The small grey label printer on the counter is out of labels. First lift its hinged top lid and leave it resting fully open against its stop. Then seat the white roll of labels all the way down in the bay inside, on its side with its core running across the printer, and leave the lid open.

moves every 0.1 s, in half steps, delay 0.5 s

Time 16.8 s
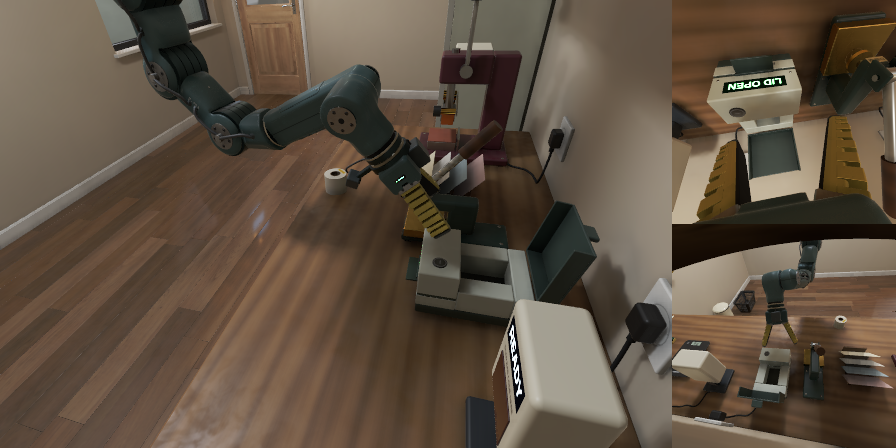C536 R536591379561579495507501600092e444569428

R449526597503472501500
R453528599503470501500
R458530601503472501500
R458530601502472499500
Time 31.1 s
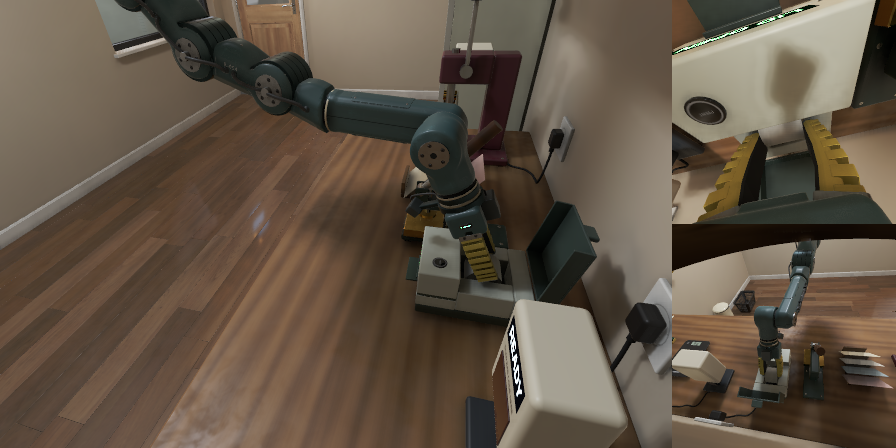C536 R561609363542590487529501596048e477544414

R486448503500500500523
R469426510
R449418515
R437420517
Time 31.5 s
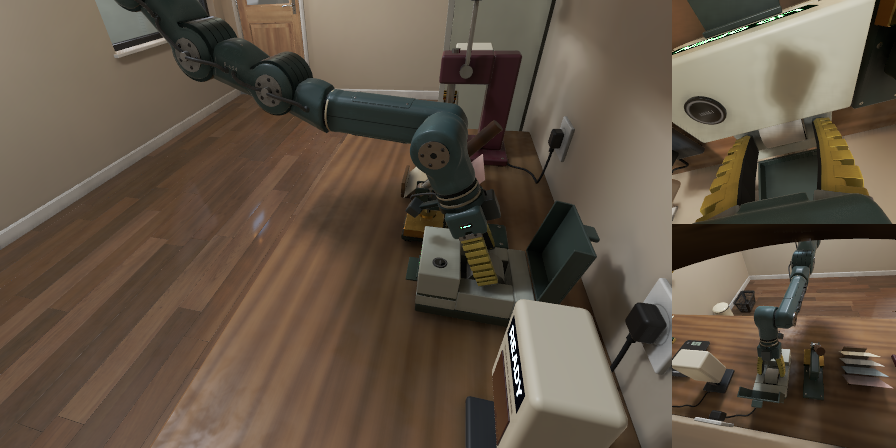C536 R561609363542590487529501596069e477544414

R435428518
R448446516
R463464511
R480482506
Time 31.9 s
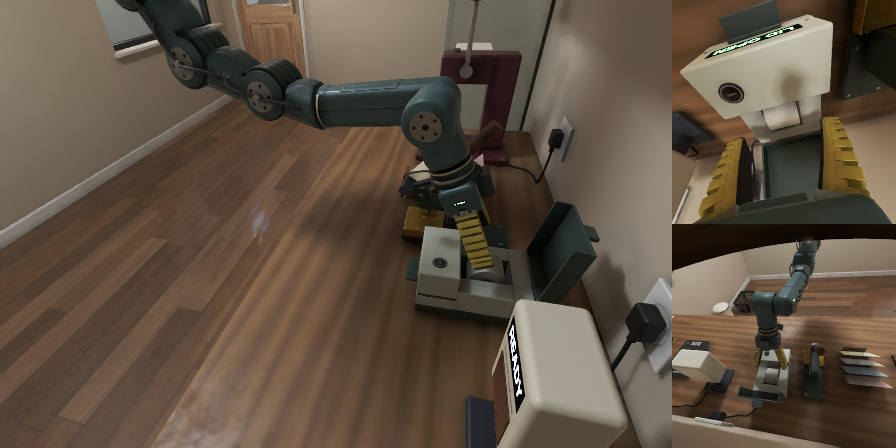C536 R555595365542590487529501596092e470548417

hold
hold
hold
hold
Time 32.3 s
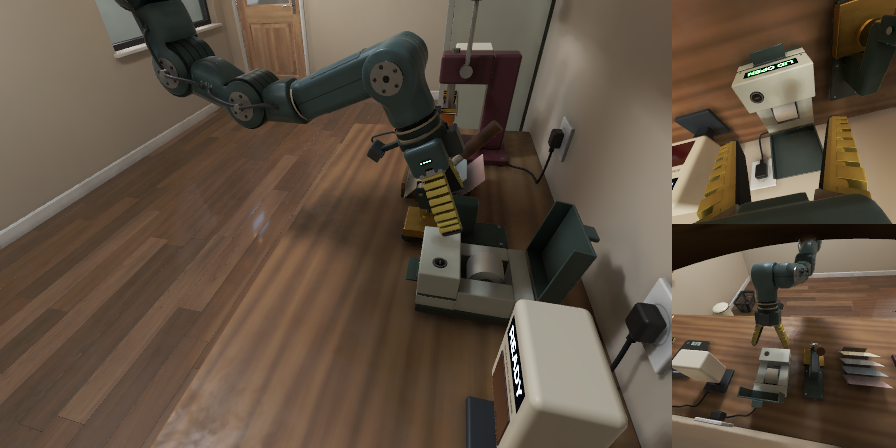C536 R544582368543589487529501596092e462552420

hold
hold
hold
hold
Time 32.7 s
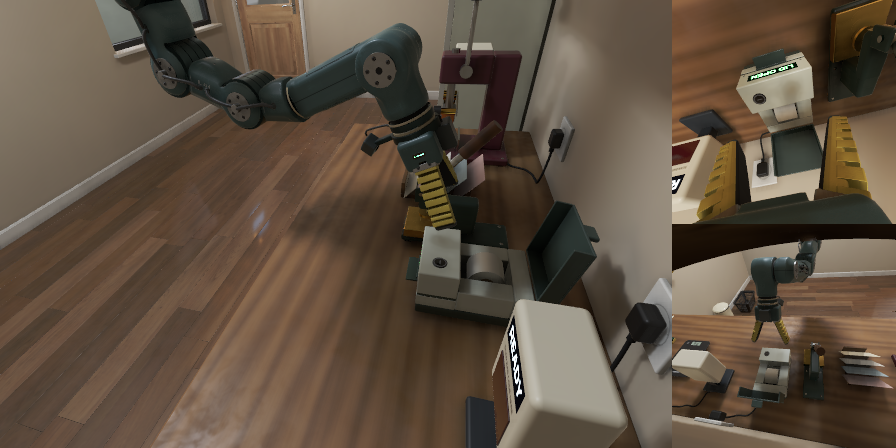C536 R543582368542590487529501596092e462552420

hold
hold
hold
hold
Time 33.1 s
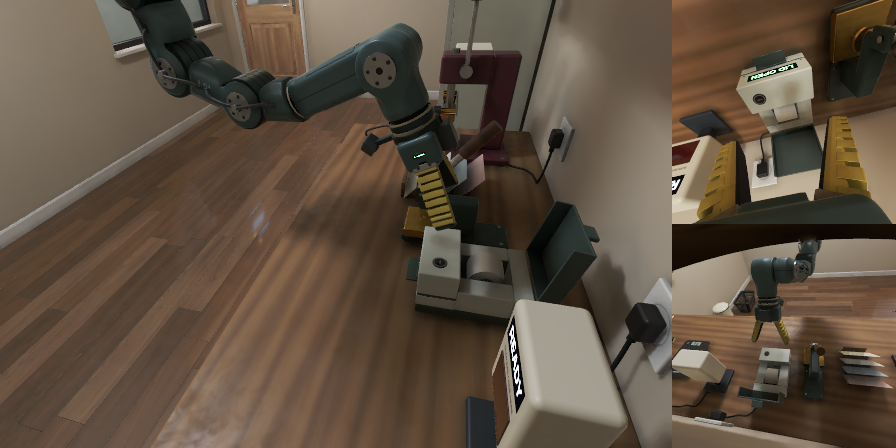C536 R543582368542590487529501596092e462552420

hold
hold
hold
hold
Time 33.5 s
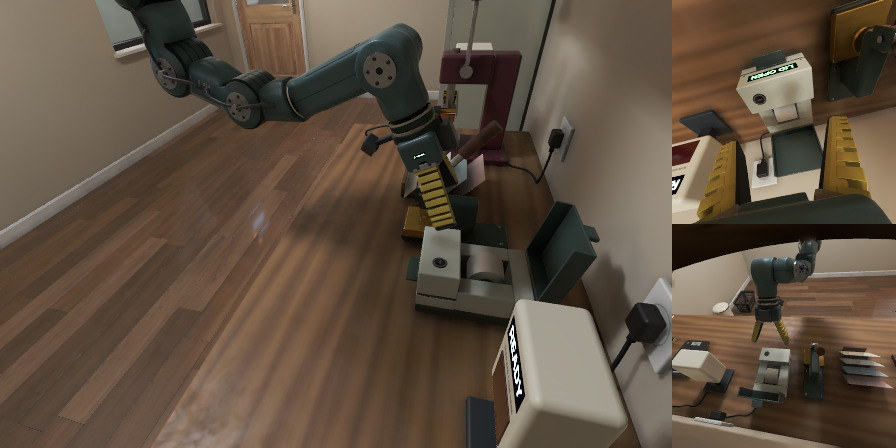C536 R543582368542590487529501596092e462552420

done
